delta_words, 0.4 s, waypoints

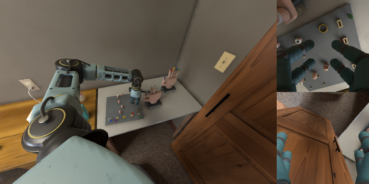R 365 47 67, 0 100 0, -78 0 63, 112, tips 19 -66 131, 19 66 131, -19 66 131, -19 -66 131. L -18 533 429, -4 100 1, -24 0 -97, 27, tips 18 21 131, 19 -22 131, -19 -21 131, -19 21 131. Base. Head 39 46. Camera 652, 0 71 70, 100 0 0

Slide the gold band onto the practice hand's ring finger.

R right 0 L down 79 tipaway 0 open 1t500501500i500500500m500500500r500500500 B500500500 E499500
